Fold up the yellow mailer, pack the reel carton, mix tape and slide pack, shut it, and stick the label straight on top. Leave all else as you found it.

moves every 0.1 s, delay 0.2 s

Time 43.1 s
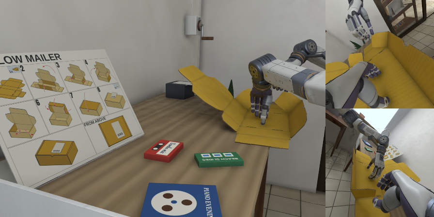C514 R623544539474595482422469445032t515524624i521570625m504570625r488570622l472572609e727535577 L592566505500600501463501407068t514495624i521412626m504412625r488410621l473410609e605526406

hold
hold
hold
hold
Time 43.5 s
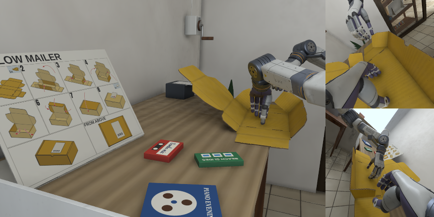C514 R622545539474595482422469445032t515524624i521570625m504570625r488570622l472572609e727535577 L592566505500600501463501407069t515495624i521411626m504412625r488410621l473410609e605526406

L500500500
hold
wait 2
R501499499500502499500t500498500i500502500m500502500r500502500l500502500 L500501500
R507493499502512494500t500486500i500513500m500514500r500512500l500514500 L500506498499500500500t500501500m500499500
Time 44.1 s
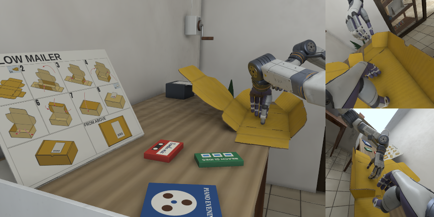C514 R622544539474595482422469445032t515524624i521570625m504570625r488570622l472572609e727535577 L592565505500600501463501407068t515495624i521411626m504412625r488410621l473410609e605525406

R513487499504522489500t500481500i500519500m500517500r500519500l500518499 L500510497t500502500i500498500m500498500r500499500l500497499
R517482498505529486500t500484500m500516500l501514499 L500512496t500503500i500497500m500497500r500498500l500496499
R516481497505531485500
R514481496505531485500l500502500 Lt501505500m500497500
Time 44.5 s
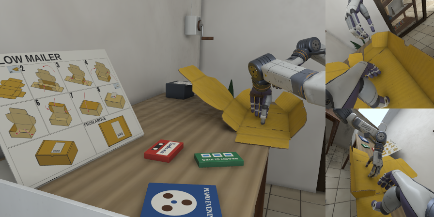C514 R626541539481598489411478461061t515509624i521586625m504584625r487585622l472588609e726531579 L592566505499600501463501407068t514495624i520411626m504411625r488410621l473409609e605526406

R510483492504530485500 Lt501506500i501497499m500497500r500499500
R501490475503523485500 Lt501507500
R490499456501515485500e428499479 L499512497499500499500t502508500
R483506445500509486500e430489479 Lm501497501
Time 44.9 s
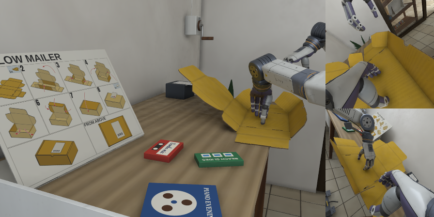C514 R632534537498600499400498500071t515504624i521590625m504590625r487590622l472591609e711529579 L592566505499600501463500407070t514494624i521409625m504409625r487408621l473408608e605526406

R484509448499507488500e442477485 Lt502508500i500501500
R490517466500505492500e469481494 Lt502509500
R496528483500503496500e493497498 Lm500496501
R500543495 Lt502511499
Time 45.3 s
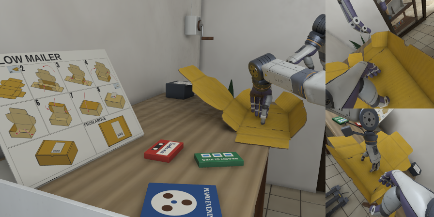C514 R627537516516599498402516513071t515504624i521590625m504590625r487590622l472590609e689523573 L592566505499600500463500407070t515494625i521408625m504409625r487408621l473408608e605525407

R499552500 Lt502509499
R489546505
R477533509 Lt501505499
R471523512 Lt500498500i500502501m500500501
